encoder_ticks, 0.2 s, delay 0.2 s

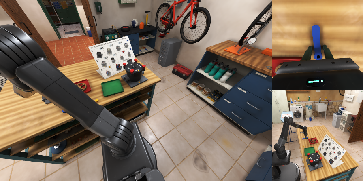R joints -49 41 83 0 56 35, 450 345 14, 0 0 -100, -24 97 0, 40. Torso joints 386. Base. Camera -95 -26 586, 62 -24 -74, -36 -93 0
1495,2518,2991,2049,2683,2445,40,386,0,0,2048

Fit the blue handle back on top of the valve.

1495,2518,2991,2049,2683,2444,0,386,0,0,2048
